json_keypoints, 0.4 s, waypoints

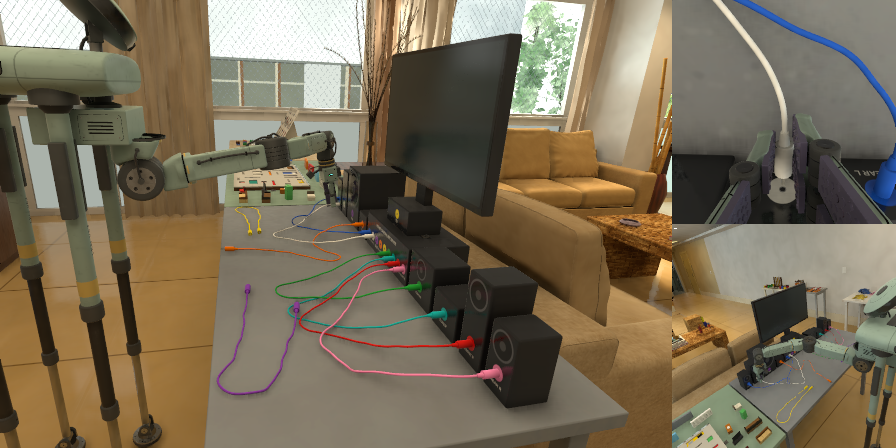R 832 375 55, 18 0 -98, -3 100 0, 12. Base. Camera 472 -1157 487, 23 92 -32, 97 -23 4
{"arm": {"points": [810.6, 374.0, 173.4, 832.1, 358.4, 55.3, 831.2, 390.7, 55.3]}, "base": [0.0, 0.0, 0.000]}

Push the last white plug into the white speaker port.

{"arm": {"points": [820.0, 373.1, 173.3, 842.1, 364.2, 55.3, 841.6, 384.2, 55.4]}, "base": [-0.1, -0.3, 0.000]}
